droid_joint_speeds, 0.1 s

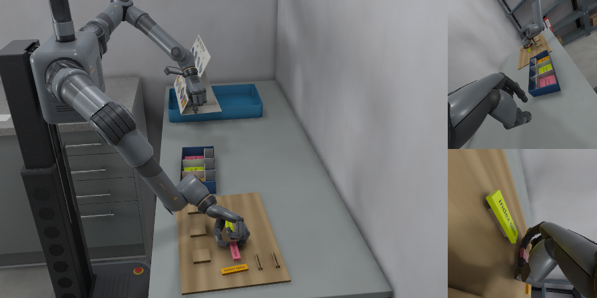R joints 61 70 -120 92 0 -60 100, 549 -476 16, 6 -65 -75, 98 -8 15, 8, tips 17 28 107, 25 61 108, 6 44 73, -13 41 65. L joints 86 96 -106 126 126 -27 -51, 464 232 171, 4 -8 -100, -38 92 -8, 10, tips 17 -28 124, 25 -65 125, 6 -44 75, -13 -40 67. Torso joints 769. Base. Camera 454 -1511 909, 6 88 -47, 100 -9 -3

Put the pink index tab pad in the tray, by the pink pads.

[0.14, 0.08, -0.10, 0.12, 0.04, -0.01, -0.01, 1.00, 0.002, 0.010, 0.003, 0.000, -0.010, 0.000, 0.000, 0.001, -0.018, 0.000, 0.001, -0.018, 0.00, 0.01, 0.00, 0.00, 0.00, -0.01, 0.00, 0.90, 0.000, 0.000, 0.000, 0.000, 0.000, 0.000, 0.000, 0.000, 0.000, 0.000, 0.000, 0.000, -0.003, 0.000, 0.000, 0.00]
